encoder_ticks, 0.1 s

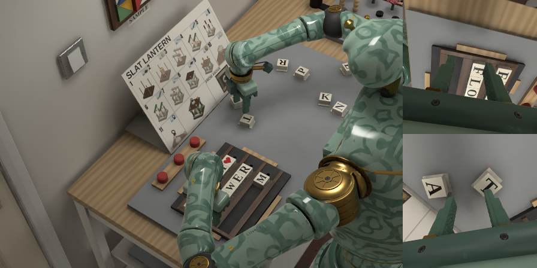R joints 84 25 -89 82 109 -100 -156, 535 -127 75, 0 0 -100, -90 44 0, 44. L joints 80 70 -84 130 110 -103 2, 368 290 122, 0 -1 -100, 100 -1 0, 44. Torso joints 317. Base. Camera -166 949 1457, 41 -50 -76, -81 -58 -5
2998,2338,1037,2978,3284,907,269,44,2958,2844,1093,3524,3304,878,2065,44,317,0,0,2048

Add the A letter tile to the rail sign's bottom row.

2990,2338,1055,2880,3274,916,214,44,2958,2844,1093,3524,3305,878,2065,44,317,0,0,2048
